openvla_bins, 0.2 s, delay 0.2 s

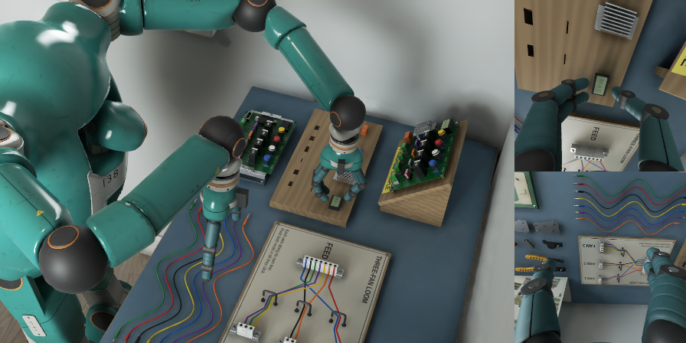R -66 121 1480, -5 73 68, 24 -65 72, 126, tips 0 -75 146, 12 74 147, -12 74 147. L 175 49 1884, -3 71 70, 99 12 -8, 32, tips 0 25 146, 12 -24 147, -12 -24 147. Base. Camera 1357, 5 -73 -68

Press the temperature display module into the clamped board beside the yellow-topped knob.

128 128 128 128 128 128 255 128 128 128 128 128 128 128 128 128 128 129 129 127 131 132 66 128 128 128 128 128 128 128 128 128 128 128 128
